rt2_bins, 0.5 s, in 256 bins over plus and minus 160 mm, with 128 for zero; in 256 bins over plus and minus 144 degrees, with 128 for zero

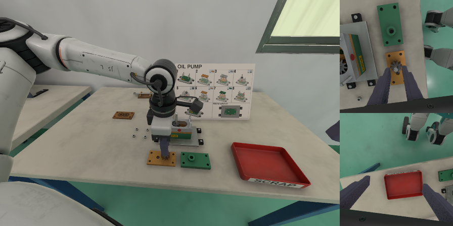R 400 -259 273, 0 1 -100, 0 100 1, 128. L 364 147 81, 0 0 -100, -94 -33 0, 28. Base. Head 24 38. Camera 149 35 429, 72 32 -62, 40 -92 0

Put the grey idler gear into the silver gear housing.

0 128 128 128 128 128 128 0 129 128 110 128 128 128 200 128 128 128 128 128
